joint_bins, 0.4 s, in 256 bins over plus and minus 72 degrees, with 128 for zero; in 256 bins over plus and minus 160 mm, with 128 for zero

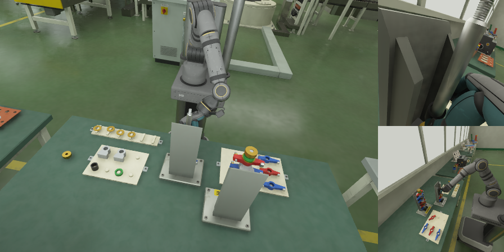R joints 0 31 24 107 104 -57 -19, 547 45 176, 46 4 -89, 17 -98 4, 12, tips 13 21 104, 13 55 105, 5 37 53. Torso joints 536. Base. Camera 1080 92 721, -75 -6 -66, -17 98 10

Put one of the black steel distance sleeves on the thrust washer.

127 133 126 128 124 129 133 0 128 128 128 128 128 128 128 128 128 128 128 128 128
